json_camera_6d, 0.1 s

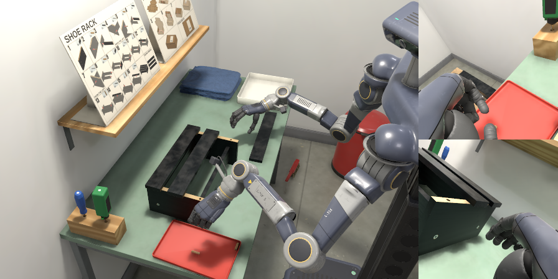R 147 -52 1654, -44 83 35, -86 -29 -41, 73, tips 15 3 125, 21 91 126, 4 91 126, -12 91 121, -27 91 109. L -33 267 1220, -26 64 72, 72 -37 59, 7, tips 17 -32 106, 18 -63 108, 6 -44 74, -9 -41 66, -21 -40 59. Base. Camera 1093, 0 -79 -62
{"right": {"position": [0.147, -0.052, 1.654], "rotation": [0.243, 0.483, -0.841, -0.864, -0.287, -0.415], "gripper": 0.073, "thumb": [0.015, 0.003, 0.125], "index": [0.021, 0.091, 0.126], "middle": [0.004, 0.091, 0.126], "ring": [-0.012, 0.091, 0.121], "little": [-0.027, 0.091, 0.109]}, "left": {"position": [-0.033, 0.267, 1.220], "rotation": [-0.644, -0.670, 0.370, 0.722, -0.370, 0.585], "gripper": 0.007, "thumb": [0.017, -0.032, 0.106], "index": [0.018, -0.063, 0.108], "middle": [0.006, -0.044, 0.074], "ring": [-0.009, -0.041, 0.066], "little": [-0.021, -0.040, 0.059]}, "base": [0.000, 0.000, 0.000]}

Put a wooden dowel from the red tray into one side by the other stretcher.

{"right": {"position": [0.147, -0.052, 1.658], "rotation": [0.265, 0.478, -0.838, -0.851, -0.292, -0.436], "gripper": 0.072, "thumb": [0.015, 0.003, 0.125], "index": [0.021, 0.091, 0.125], "middle": [0.004, 0.090, 0.126], "ring": [-0.012, 0.091, 0.121], "little": [-0.028, 0.093, 0.108]}, "left": {"position": [-0.037, 0.279, 1.213], "rotation": [-0.743, -0.618, 0.258, 0.604, -0.453, 0.656], "gripper": 0.007, "thumb": [0.017, -0.031, 0.106], "index": [0.017, -0.063, 0.108], "middle": [0.006, -0.044, 0.074], "ring": [-0.009, -0.041, 0.066], "little": [-0.021, -0.040, 0.059]}, "base": [0.000, 0.000, 0.000]}
